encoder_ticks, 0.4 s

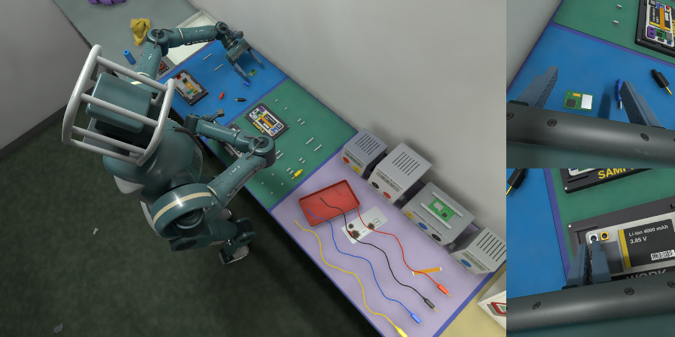R joints 76 -17 -106 105 -137 96 114, 283 159 40, 54 12 -84, 20 -98 -1, 6. L joints 74 65 -100 59 -22 67 -104, 521 393 48, 27 -77 -57, -94 -34 0, 85. Torso joints 411. Base. Camera 199 -543 1110, 8 41 -91, 88 -45 -12
2909,1850,842,3247,491,3144,3349,6,2888,2783,915,2714,1793,2806,868,85,411,0,0,2048

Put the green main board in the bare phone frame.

2910,1850,843,3247,492,3144,3349,4,2867,2764,921,2668,1811,2812,846,85,411,0,0,2048
